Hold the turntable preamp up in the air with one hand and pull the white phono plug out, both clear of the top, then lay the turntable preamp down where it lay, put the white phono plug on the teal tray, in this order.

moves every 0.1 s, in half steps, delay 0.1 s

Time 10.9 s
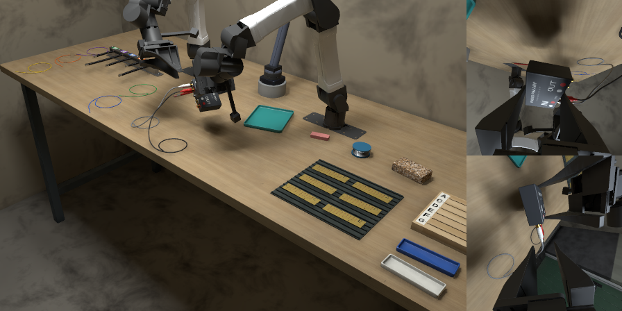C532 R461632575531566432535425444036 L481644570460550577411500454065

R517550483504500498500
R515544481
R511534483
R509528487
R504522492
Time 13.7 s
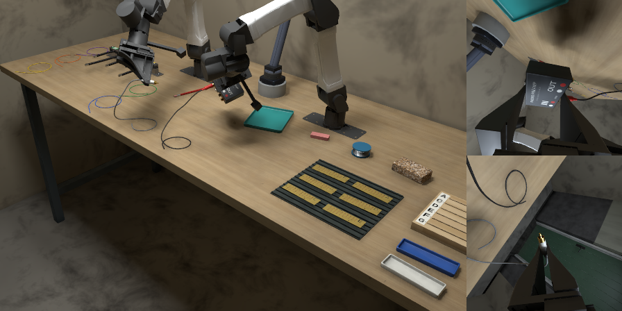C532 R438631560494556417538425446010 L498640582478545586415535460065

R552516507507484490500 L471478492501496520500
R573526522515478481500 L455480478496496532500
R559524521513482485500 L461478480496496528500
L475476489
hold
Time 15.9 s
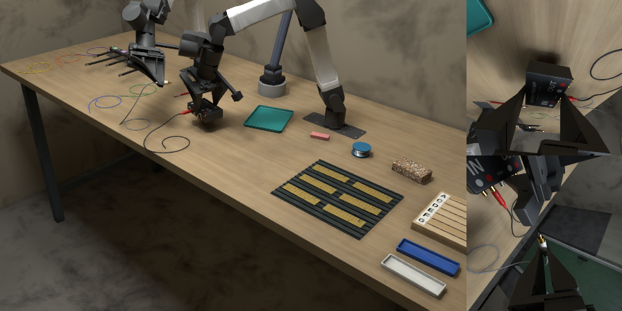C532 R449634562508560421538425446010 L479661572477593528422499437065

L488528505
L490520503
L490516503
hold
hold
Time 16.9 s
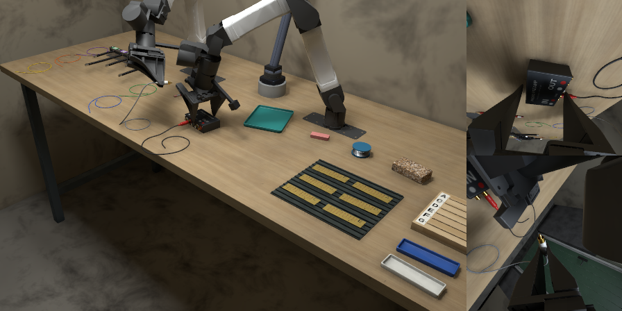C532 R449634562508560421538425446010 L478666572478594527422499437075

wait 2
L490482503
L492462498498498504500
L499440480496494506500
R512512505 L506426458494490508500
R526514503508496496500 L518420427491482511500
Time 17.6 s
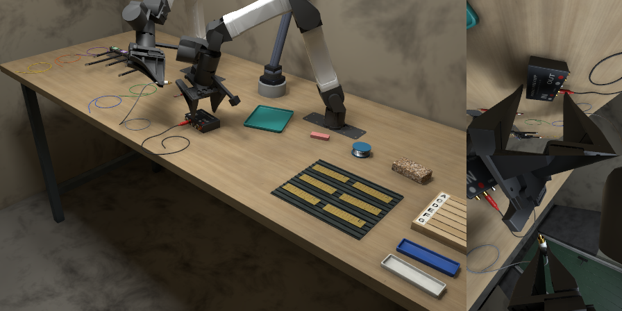C532 R449634562508560421538425446010 L479659569477594525424498435075

R542518502510494493500 L529424400487476513500
R564520498514494493500 L546430389485472511500
R580522494518494493500 L562440394484472507500
R596528495522494495500 L581454401484472501500
R604528496524494495500 L591464405486470497500
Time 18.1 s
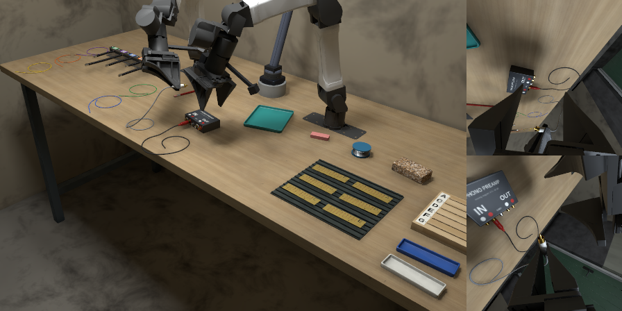C532 R466638562515568428538429441010 L489644544465593506442483420075

R608526502522492497500 L599468410486470495500
R606524504522492499500 L602472416486470495500
R607526510522492501500 L610476426488468493500
R607528514522492503500 L614482432489468491500
R605530522522492505500 L619488437489468489500
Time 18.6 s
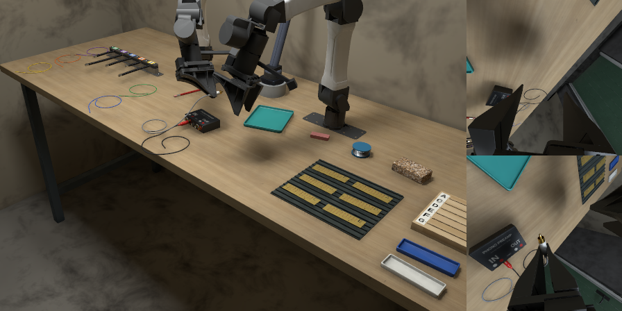C532 R495644564522580444543441432010 L514638521470594485467475409075

R604530528520494505500 L621492443489468487500
R602532534520494507500 L616498458493470486500
R598534541521492509500 L605500470495476486500
R595536547519492511500 L583502483497482488500
R589540555517492511500 L562502493498486492500
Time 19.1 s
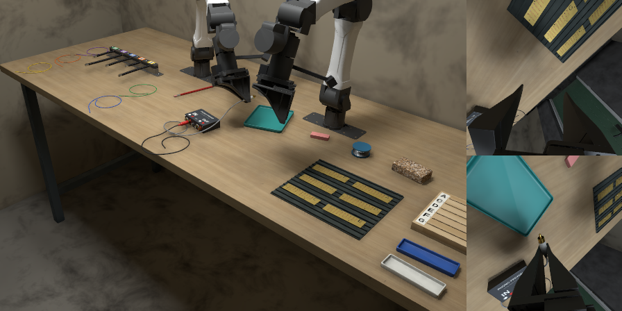C532 R520652574520589459551455427010 L537638512482595474486471405075

R577544552515492511500 L538500500500492494500
R561548545513494511500 L522500503
R538548534511496509500
R521546525
R509536518
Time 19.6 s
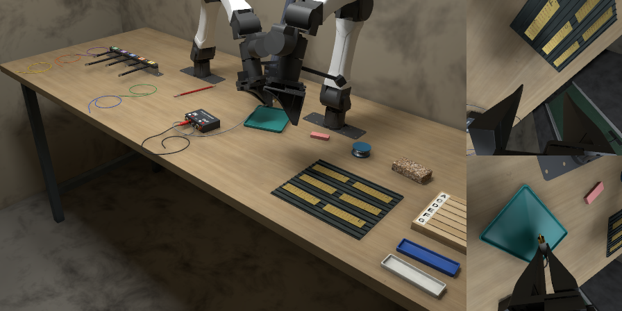C532 R531659582518592465557462427010 L539638511484595473488471405075

hold
hold
hold
R500526504502500504500
R502536506500498504500
R502546508500496502500
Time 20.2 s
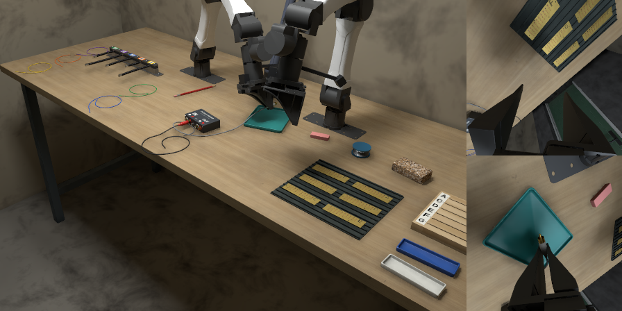C532 R532663583517592466557462427010 L539638511484595474488471405075

R502548508
R502546506
R502542506500498502500
R502534506
R500530506
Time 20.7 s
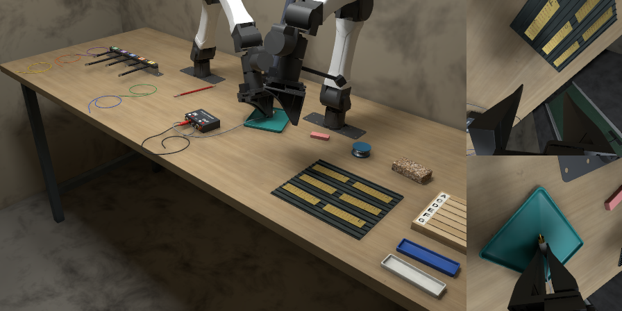C532 R532669584518592465558461428010 L539638511484595474488471405075

hold
hold
hold
R495528514506498506513
R495526512
R495526516
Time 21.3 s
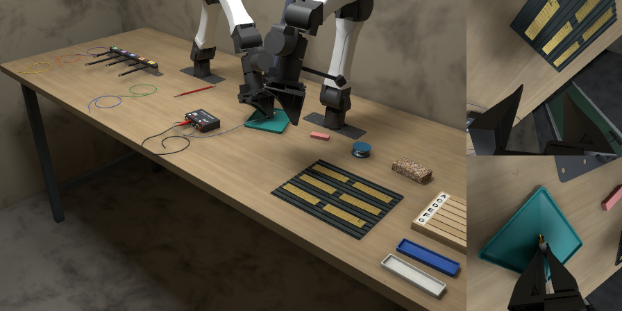C532 R533668582520591462557458429022 L539638511484595474488471405075

R491524521
R493510516506498506500
R493490514
R495458512504498504500
R497424510500500502500
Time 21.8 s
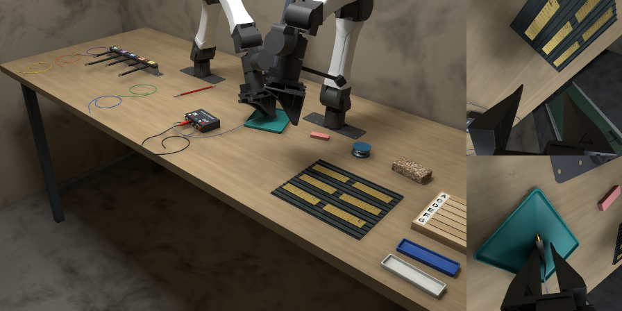C532 R532667583518592465558461428023 L539638511484595474488471405075

R497394512
R493384516492500498500
R491400519
R491426519
R495456512
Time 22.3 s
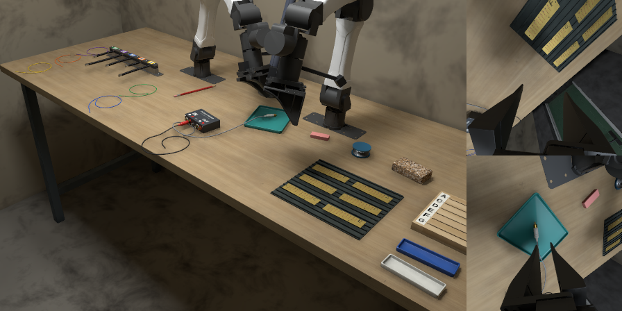C532 R530647587519591464558460429023 L539638511484595474488471405075

hold
R500482502
hold
hold
hold
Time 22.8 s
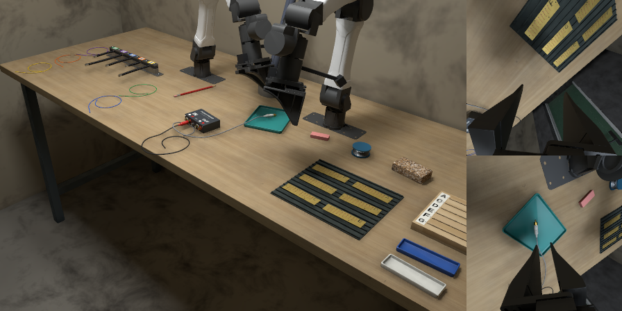C532 R530646588518592464558461428023 L539638511484595474488471405075

hold
hold
hold
hold
hold
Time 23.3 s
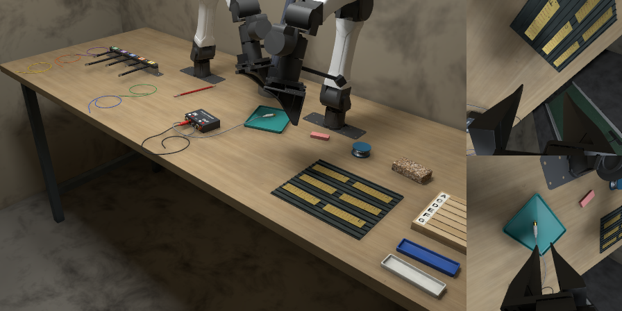C532 R530646588518592464558461428023 L539638511484595474488471405075

hold
hold
hold
hold
hold
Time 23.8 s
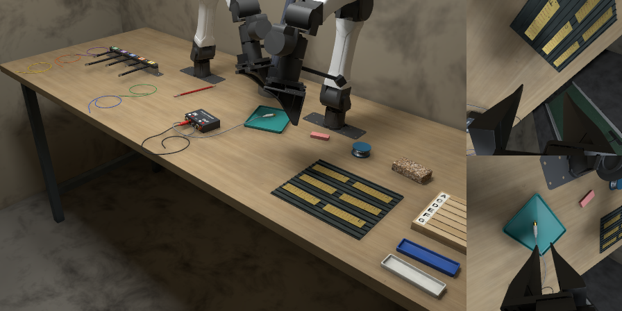C532 R530646588518592464558461428023 L539638511484595474488471405075

done
